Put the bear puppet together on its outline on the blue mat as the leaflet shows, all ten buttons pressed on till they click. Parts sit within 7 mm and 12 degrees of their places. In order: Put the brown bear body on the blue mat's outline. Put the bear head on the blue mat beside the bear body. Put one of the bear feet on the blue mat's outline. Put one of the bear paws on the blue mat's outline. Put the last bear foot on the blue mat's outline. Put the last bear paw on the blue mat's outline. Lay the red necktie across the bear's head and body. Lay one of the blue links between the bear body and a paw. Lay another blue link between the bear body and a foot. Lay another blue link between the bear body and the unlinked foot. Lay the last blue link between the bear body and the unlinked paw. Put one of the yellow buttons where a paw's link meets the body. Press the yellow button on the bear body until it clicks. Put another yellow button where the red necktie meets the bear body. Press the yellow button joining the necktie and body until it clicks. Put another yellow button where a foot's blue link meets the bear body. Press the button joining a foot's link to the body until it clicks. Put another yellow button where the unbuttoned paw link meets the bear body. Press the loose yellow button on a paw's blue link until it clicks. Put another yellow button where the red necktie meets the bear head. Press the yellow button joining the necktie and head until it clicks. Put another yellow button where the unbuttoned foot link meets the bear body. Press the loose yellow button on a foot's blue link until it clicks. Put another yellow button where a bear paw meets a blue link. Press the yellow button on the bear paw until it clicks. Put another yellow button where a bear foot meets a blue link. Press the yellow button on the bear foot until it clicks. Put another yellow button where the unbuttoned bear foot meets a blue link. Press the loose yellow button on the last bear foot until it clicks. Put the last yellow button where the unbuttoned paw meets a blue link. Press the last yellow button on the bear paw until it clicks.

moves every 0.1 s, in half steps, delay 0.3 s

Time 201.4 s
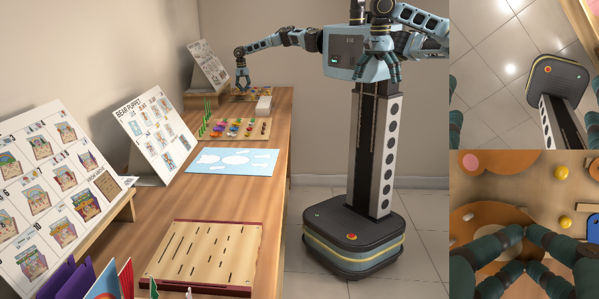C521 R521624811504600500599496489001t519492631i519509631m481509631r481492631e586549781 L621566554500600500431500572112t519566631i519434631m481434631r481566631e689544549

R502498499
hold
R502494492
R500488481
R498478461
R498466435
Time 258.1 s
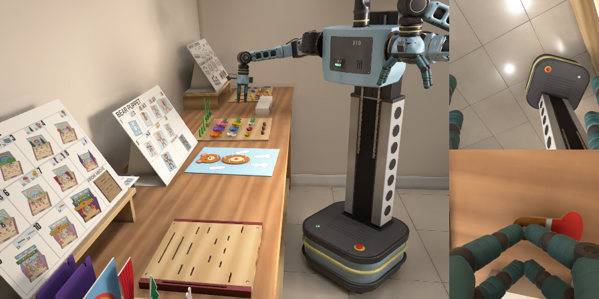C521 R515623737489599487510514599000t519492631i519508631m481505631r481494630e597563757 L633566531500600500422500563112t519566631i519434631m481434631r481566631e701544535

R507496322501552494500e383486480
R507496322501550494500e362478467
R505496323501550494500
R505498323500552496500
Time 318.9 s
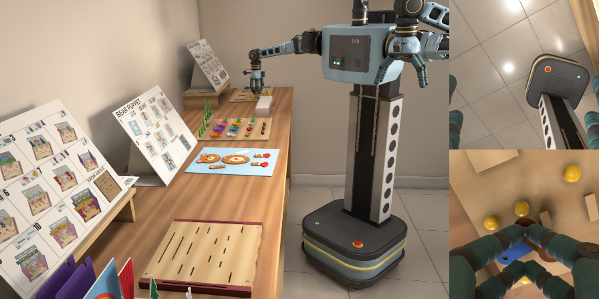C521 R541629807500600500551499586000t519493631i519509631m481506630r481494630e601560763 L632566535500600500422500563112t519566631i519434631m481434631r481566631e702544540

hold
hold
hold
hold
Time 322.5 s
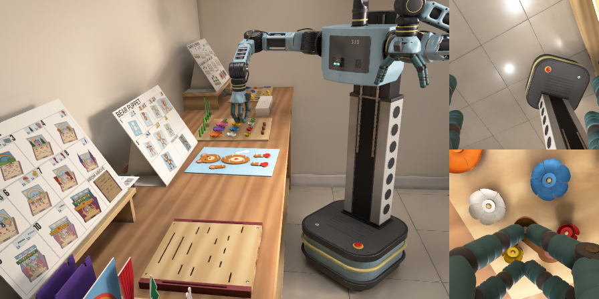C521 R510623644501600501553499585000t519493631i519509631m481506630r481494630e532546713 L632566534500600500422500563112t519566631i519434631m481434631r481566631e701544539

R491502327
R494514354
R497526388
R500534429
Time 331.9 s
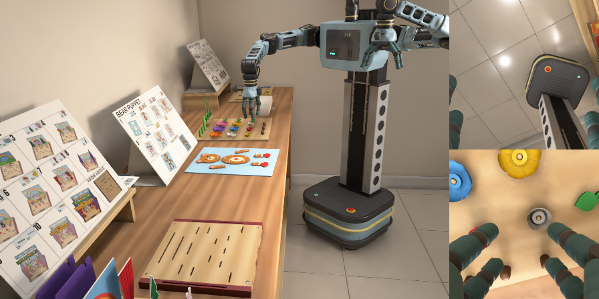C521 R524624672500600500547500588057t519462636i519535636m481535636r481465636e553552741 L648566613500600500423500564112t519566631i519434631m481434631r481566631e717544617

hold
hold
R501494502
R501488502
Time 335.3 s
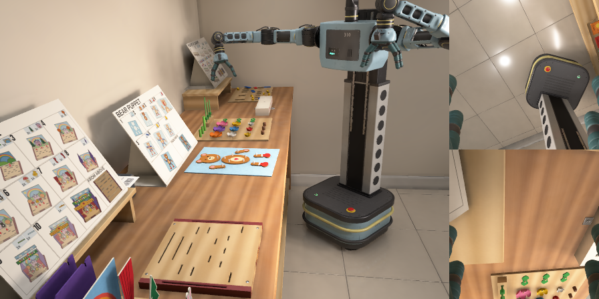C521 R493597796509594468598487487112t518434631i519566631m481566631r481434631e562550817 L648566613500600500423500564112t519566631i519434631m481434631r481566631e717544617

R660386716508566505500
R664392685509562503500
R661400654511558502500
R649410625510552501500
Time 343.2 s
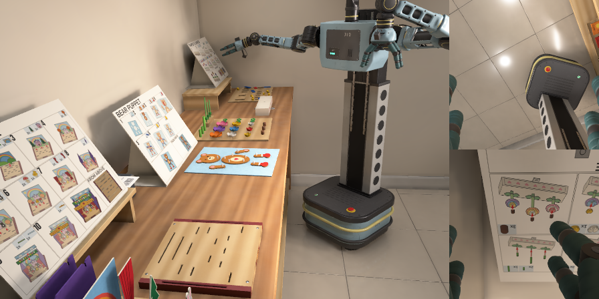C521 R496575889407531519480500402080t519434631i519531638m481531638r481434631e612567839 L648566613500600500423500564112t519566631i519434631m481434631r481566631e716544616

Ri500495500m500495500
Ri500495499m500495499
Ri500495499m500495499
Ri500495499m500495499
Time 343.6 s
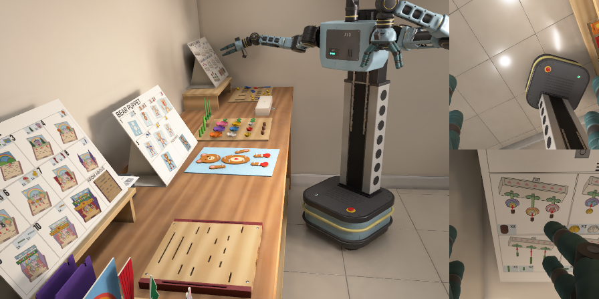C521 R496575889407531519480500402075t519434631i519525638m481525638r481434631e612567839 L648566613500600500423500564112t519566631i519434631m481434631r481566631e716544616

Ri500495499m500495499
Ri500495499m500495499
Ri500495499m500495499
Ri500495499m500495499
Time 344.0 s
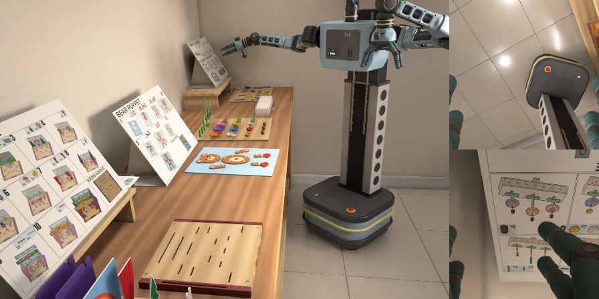C521 R496575889407531519480500402070t519434631i519520637m481520637r481434631e612567839 L648566613500600500423500564112t519566631i519434631m481434631r481566631e716544616

R500500500i500495499m500495499
R497500499i500495499m500495499
R496500500i500495499m500495499
R494500502i500495499m500495499
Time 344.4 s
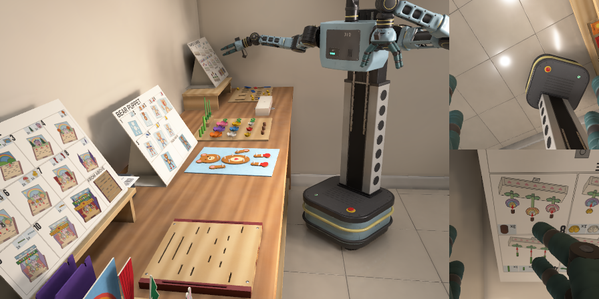C521 R496575889407531519480500402064t519434631i519514636m481515636r481434631e612567839 L648566613500600500423500564112t519566631i519434631m481434631r481566631e716544616

R494500502i500495499m500495499
R496502500i500495499m500495499
R496500500i500495498m500495498
R496500500m500495498
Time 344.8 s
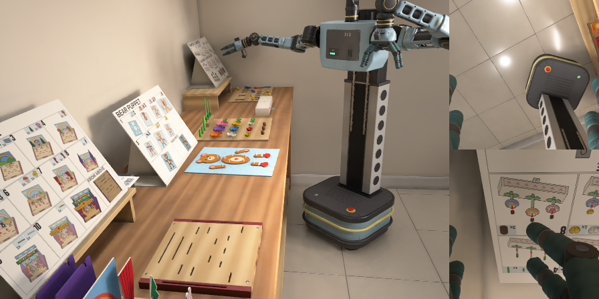C521 R495575889407531519480500402059t519434631i519509635m481509635r481434631e611567839 L648566613500600500423500564112t519566631i519434631m481434631r481566631e716544616

R496500500
R496502500i500498499m500496498
R496502500i500498499
R496500500i500498499
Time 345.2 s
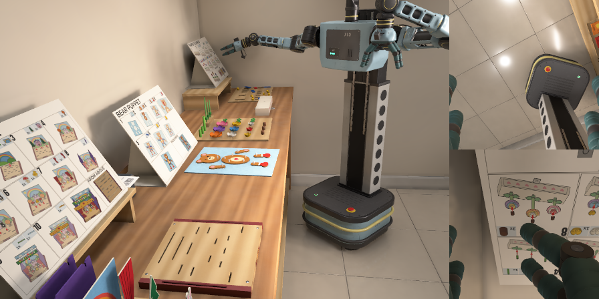C521 R494575889407531519480500402054t519434631i519504634m481504633r481434631e610567838 L648566613500600500423500564112t519566631i519434631m481434631r481566631e716544616

R496500500i500498499m500498499
R494500502i500498499m500498499
R494500502m500498499
R496500500
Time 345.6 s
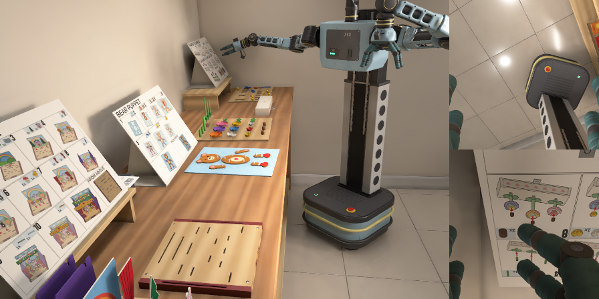C521 R493576889407531519480500402052t519434631i519502633m481500632r481434631e608567838 L648566613500600500423500564112t519566631i519434631m481434631r481566631e716544616

R496500500i500499499m500499499
R496500500m500499499
R496500500i500499499
R496500500i500499499m500499499
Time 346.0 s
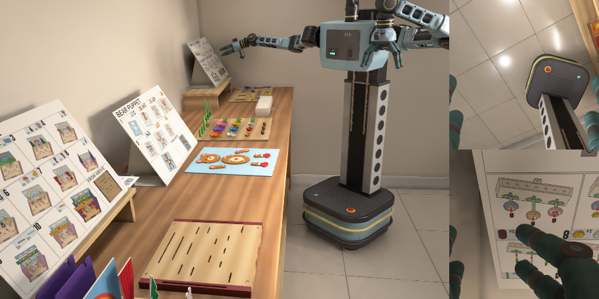C521 R492576890407531519480500402050t519434631i519500632m481499631r481434631e607567838 L648566613500600500423500564112t519566631i519434631m481434631r481566631e716544616

R496500500i500499499m500499499
R496500500i500499499m500499499
R496500500i500499499m500499499
R496500500i500498499m500499499
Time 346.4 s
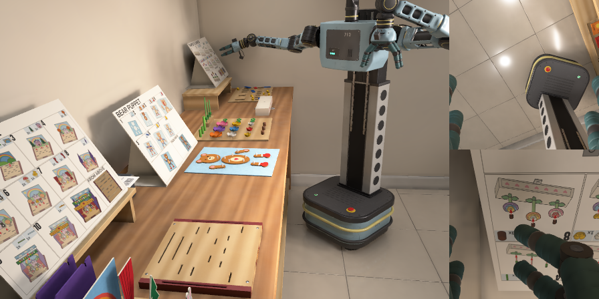C521 R491577890407531519480500402049t519434631i519499631m481497630r481434631e606567838 L648566613500600500423500564112t519566631i519434631m481434631r481566631e716544616

R496502500m500499499
R496502500i500498499m500499499
R495502503i500499499m500499499
R495500503m500499499
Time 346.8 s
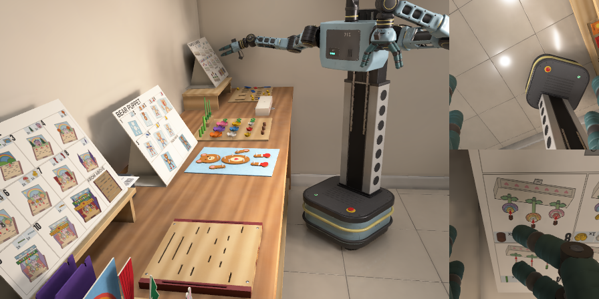C521 R490577890407531519480500402048t519434631i519498630m481496628r481434631e605567838 L648566613500600500423500564112t519566631i519434631m481434631r481566631e716544616

R496500500m500499499
R496500500i500499499m500499499
R496500500m500499499
Rm500499499
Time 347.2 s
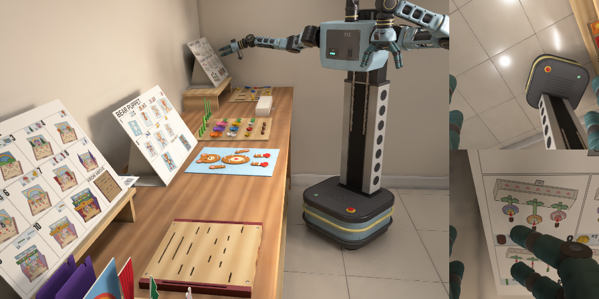C521 R488577891407531519480500402046t519434631i519496629m481495627r481434631e603567838 L648566613500600500423500564112t519566631i519434631m481434631r481566631e716544616

Ri500499499m500499499
Rm500499499
Rm500499499
R502498499i500499499m500499499
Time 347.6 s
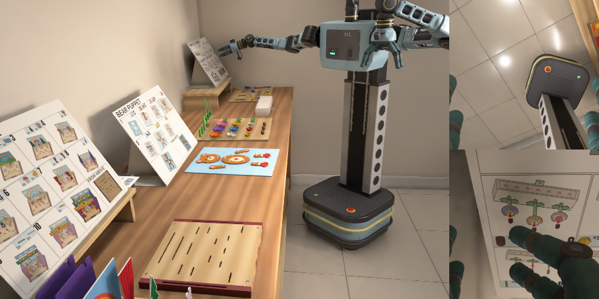C521 R487578891407531519480500402045t519434631i519495628m481494626r481434631e602567838 L648566613500600500423500564112t519566631i519434631m481434631r481566631e716544616

Rm500499499
Rt500498499i500502500m500502500r500498499
Ri500498498m500497498
Rt500498499i500496498m500496498
Rt500498498m500496497r500499499
Ri500496498m500497498
Rt500500499
Rt500503501i500499499m500498499r500501500
Rt500504501
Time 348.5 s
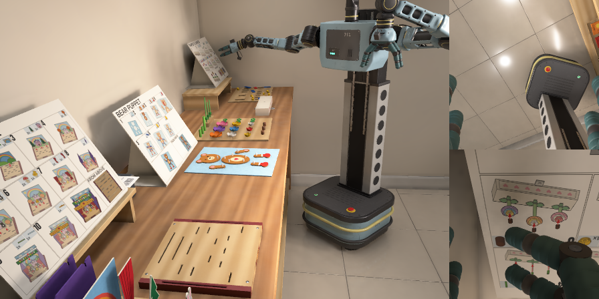C521 R487578891407531519480500402044t519432630i519492625m481490623r481432630e602567837 L648566613500600500423500564112t519566631i519434631m481434631r481566631e716544616

Rt500504501i500500499m500499499r500502500
Ri500500499
Rt500503500r500502500
Rt500503501i500499499m500500499r500503501
Rt500503501i500499499r500503501
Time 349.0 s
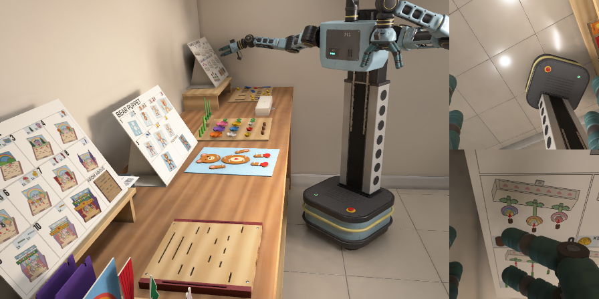C521 R487578891407531519480500402038t519435630i519490624m481488622r481434630e602567837 L648566613500600500423500564112t519566631i519434631m481434631r481566631e716544616

Rt500504501r500503501
Rt500502500i500499499m500499499
R501498502496498505500t500502500i500499499m500499499
R499496503491498513500t500502500i500499499r500501500
R496496505488496518500t500502500i500499499m500499499r500501500
R493498507485496521500t500502500i500499499r500501500
R489500509484496522500t500502500i500499499r500501500
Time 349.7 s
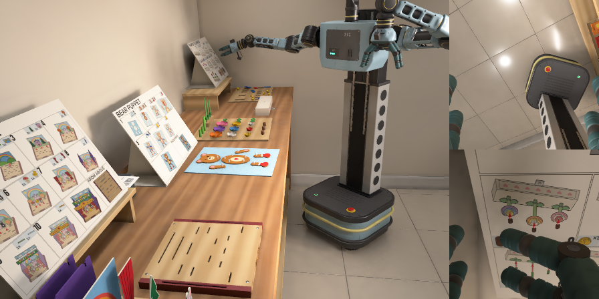C521 R487578891407530519480500402032t519441631i519489622m481487620r481438631e602567837 L648566613500600500423500564112t519566631i519434631m481434631r481566631e716544616

R487502509485496521500t500502500i500499499m500500499r500501500
R485502510489498516500t500502500i500499499r500502500
R485504507i500499499m500500499
R484504505t500501500m500499499
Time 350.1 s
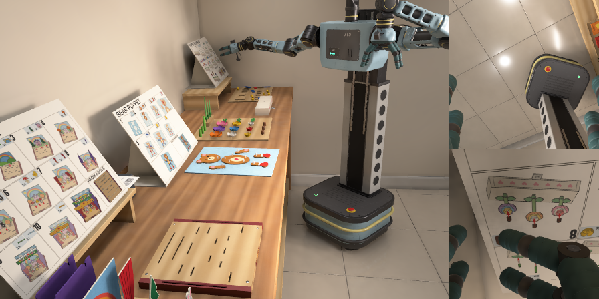C521 R486577892403522514483490402029t519443631i519488621m481486619r481439631e598571835 L648566613500600500423500564112t519566631i519434631m481434631r481566631e716544616

R487504506i500499499m500499498r500502500
R491504504
R494502502r500502500
R496500500500500500500i500500499m500499498r500502500
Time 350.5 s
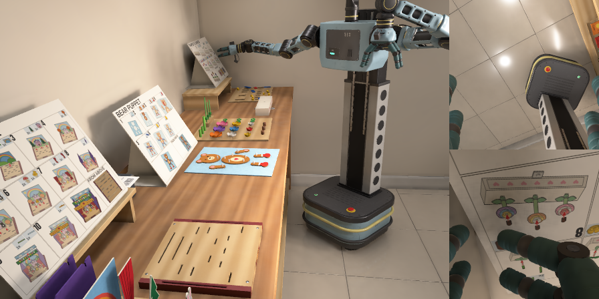C521 R483578893402516512485485402026t519445631i519487620m481486618r481441631e592572833 L648566613500600500423500564112t519566631i519434631m481434631r481566631e716544616

Rr500502500
Ri500500499r500502500
R503498501i500499499m500499498r500502500
Rr500502500
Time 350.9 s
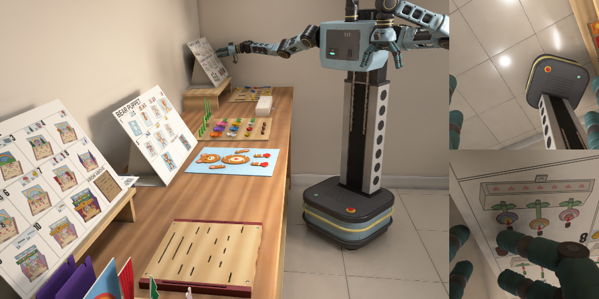C521 R481579893402515512485484402025t519445631i519487620m481485616r481443631e589571832 L648566613500600500423500564112t519566631i519434631m481434631r481566631e716544616

Ri500499498r500502500
Ri500499499m500499498r500502500
Ri500499499r500502500
R501500497i500499499r500502500
R497502495m500499498
R496502491
R497500488i500500499
R499498484m500499498
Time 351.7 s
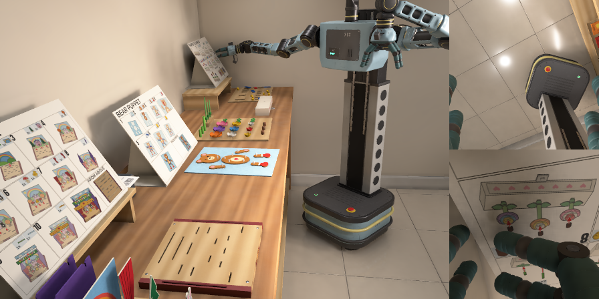C521 R481579894402516512485484402024t519445631i519485617m481483613r481447631e589571832 L648566613500600500423500564112t519566631i519434631m481434631r481566631e716544616

R499498479t500501500i500500499
R499496477t500502500i500499499
R500498474t500503500m500499498
R498498471t500504500i500499498
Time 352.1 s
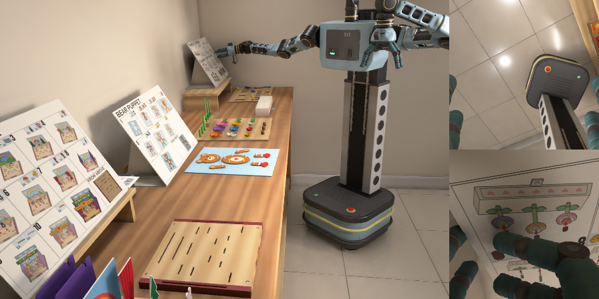C521 R480580892402516513485484402024t518445631i519485616m481482611r481448631e590572832 L648566613500600500423500564112t519566631i519434631m481434631r481566631e716544616

R498498468
R497498466m500499498
R498496463t501501501i500500499e520512501
R497498462i500499498
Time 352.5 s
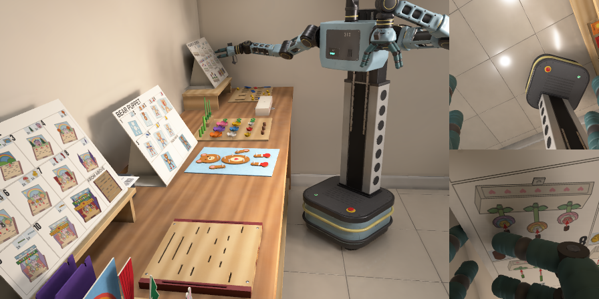C521 R480579888402516513485485402022t518446631i519484615m481482609r481448631e593573833 L648566613500600500423500564112t519566631i519434631m481434631r481566631e716544616

R497498462m500500499
R497498462t500500501m500500498
R497498462t499500501i500499499
R497496462t498500500i500499498m500499498
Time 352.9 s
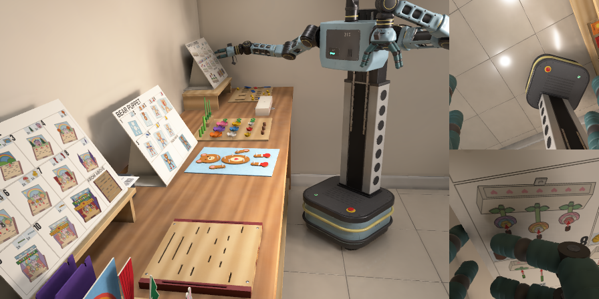C521 R479579883402516513485485402021t519447631i519483613m481481608r481448631e597575833 L648566613500600500423500564112t519566631i519434631m481434631r481566631e716544616

R497498462m500499498
R496498464t499500499
R497498466t500499499i500500499
R499496469t501499499i500500499m500500499
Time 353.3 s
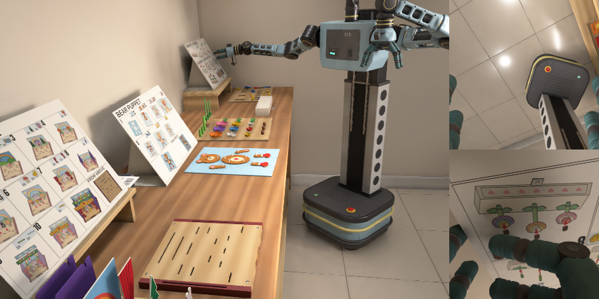C521 R478579877402515513485485402021t518445632i519482612m481481606r481448631e600575834 L648566613500600500423500564112t519566631i519434631m481434631r481566631e716544616

R498498471t502501500i500500499m500500499
R499498472t502504500i500499498m500500498
R498498475t502507501
R500498478t501507501
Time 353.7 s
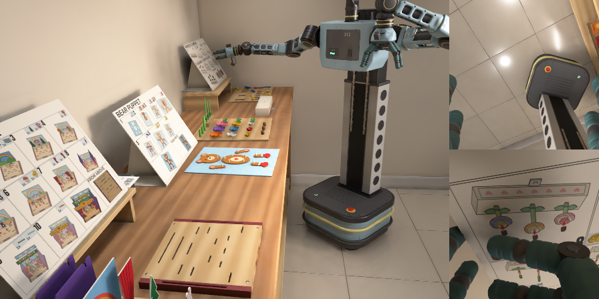C521 R478579872402515513485484402023t518443630i519482610m481480604r481448631e602572836 L648566613500600500423500564112t519566631i519434631m481434631r481566631e716544616

R501498483t500505501i500500498m500499498
R501498487t499502502
R499498491t498501501
Rt498500501i500499498m500500498
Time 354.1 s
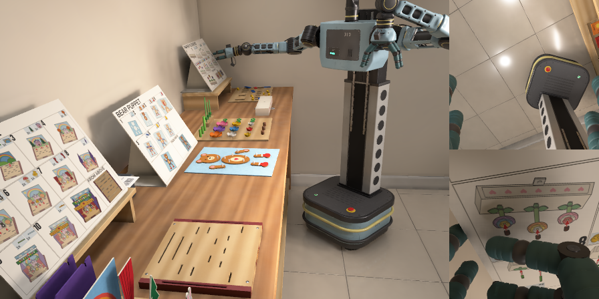C521 R477579868402515513485485402018t520447631i519481609m481480603r481448631e604569837 L648566613500600500423500564112t519566631i519434631m481434631r481566631e716544616

Rt498498500
Rt498496499i500499498
Rt499495498m500500498
Rt501498499i500499498
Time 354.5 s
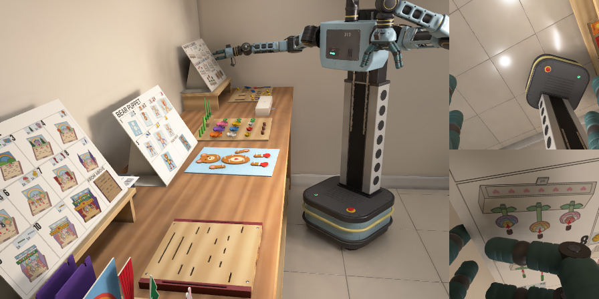C521 R477579866402515513485485402017t518448632i519481607m481479601r481448631e604567838 L648566613500600500423500564112t519566631i519434631m481434631r481566631e716544616

Rt502501500
R506498501m500500498
R513496501i500500498
R523494502
R539492501m500500498
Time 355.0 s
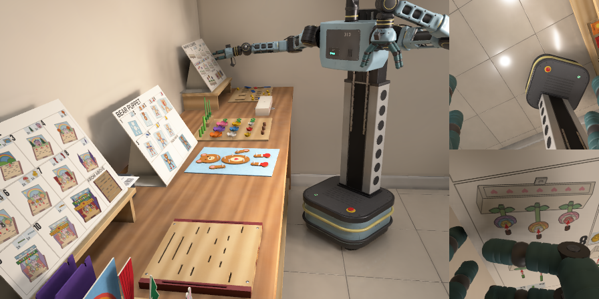C521 R477579866402515512485484402020t518444631i519480604m481479598r481448631e604567838 L648566613500600500423500564112t519566631i519434631m481434631r481566631e716544616

R554490499i500500498e554494506
R569488493m500499498
R576490496501498497500m500500498
R571502511501496494500i500499498
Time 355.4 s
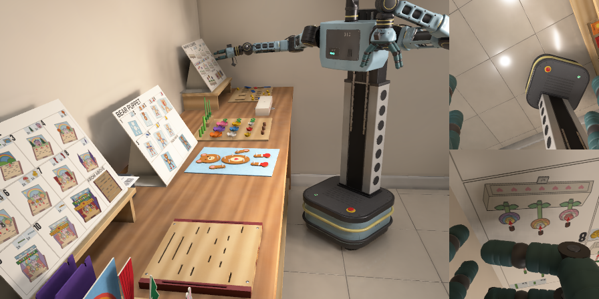C521 R479579866402516513485484402018t519445631i519480603m481479597r481448631e607566838 L648566613500600500423500564112t519566631i519434631m481434631r481566631e716544616

R562518527501494487500m500500498
R554532532501492480500m500500498
R553542530503488472500i500500498
R556546524503486465500m500500498
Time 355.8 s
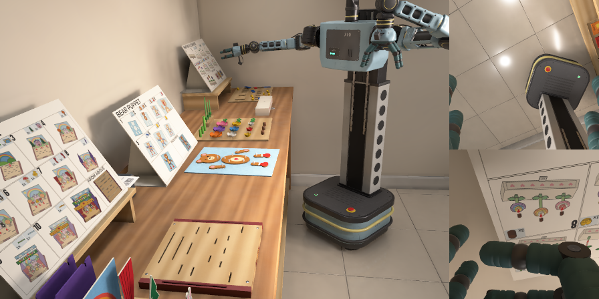C521 R491578867402517512485485402018t519445631i519479601m481479594r481448631e618565839 L648566613500600500423500564112t519566631i519434631m481434631r481566631e716544616

R560552516505484459500m500500498
R565558513506482453500i500500498e515474505
R569564508505480449500m500500498e510472505
R574570505505480445500m500500498
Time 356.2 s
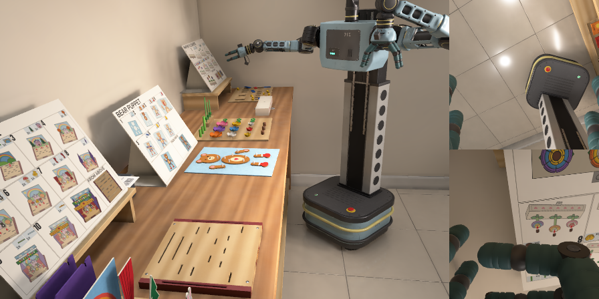C521 R499584871405530507489488401018t519445631i519479599m481479592r481448631e622569838 L648566613500600500423500564112t519566631i519434631m481434631r481566631e716544616

R579574501506480444500i500500498
R583578499506478444500m500500498
R585580500506478444500i500500498m500500498
R585580500506480446500i500500498
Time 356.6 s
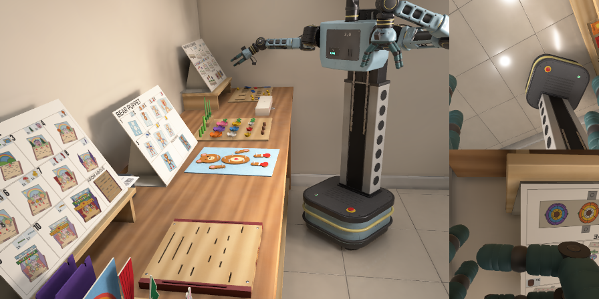C521 R510595873416554500496493400018t519445631i519479597m481479590r481448631e624565838 L648566613500600500423500564112t519566631i519434631m481434631r481566631e716544616

R584578498505482449500m500500498
R582576497505482449500i500500498m500500498e491478504
R579570497505482452500
R573562498505484456500i500500498m500500498
